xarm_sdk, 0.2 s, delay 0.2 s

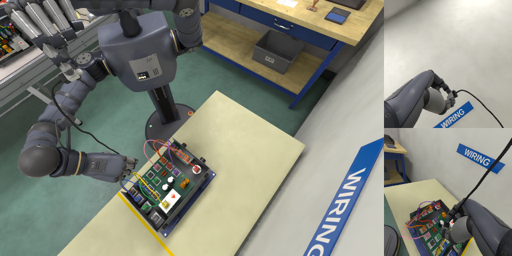R 541 -127 325, -23 19 -95, 50 86 6, 12, tips 15 28 124, 16 66 125, 6 44 74, -10 41 66, -21 39 60. L 514 -69 678, 80 22 -56, -54 -15 -83, 4, tips 16 -33 124, 16 -59 125, 7 -45 63, -11 -43 55, -22 -42 51. Base. Camera 762 62 862, -44 6 -90, 30 95 -8
right.set_servo_cartesian([541.5, -127.2, 325.0, 176.6, -17.2, 150.9])
right.set_gripper_position(107)
right.move_thumb(15.2, 27.7, 124.2)
right.move_index(15.5, 66.0, 125.1)
right.move_middle(6.1, 43.6, 73.9)
right.move_ring(-9.7, 40.6, 65.9)
right.move_little(-21.3, 38.9, 59.6)
left.set_servo_cartesian([514.5, -68.9, 677.6, -123.9, 0.0, -74.5])
left.set_gripper_position(36)
left.move_thumb(16.3, -32.7, 124.1)
left.move_index(15.8, -58.6, 125.5)
left.move_middle(6.7, -44.9, 62.9)
left.move_ring(-10.6, -43.3, 55.5)
left.move_little(-22.3, -42.2, 51.0)
base.move(0.0, 0.0, 0.0)

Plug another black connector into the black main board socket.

right.set_servo_cartesian([542.6, -126.8, 324.8, 176.9, -16.8, 151.8])
right.set_gripper_position(55)
right.move_thumb(15.2, 31.7, 124.2)
right.move_index(15.5, 62.0, 125.1)
right.move_middle(6.5, 43.7, 73.5)
right.move_ring(-9.8, 40.1, 66.3)
right.move_little(-21.1, 38.9, 60.0)
left.set_gripper_position(0)
left.move_thumb(18.1, -44.5, 120.3)
left.move_index(17.5, -47.8, 121.9)
left.move_middle(6.7, -44.9, 62.7)
left.move_ring(-10.8, -43.6, 55.1)
left.move_little(-21.9, -42.2, 51.1)
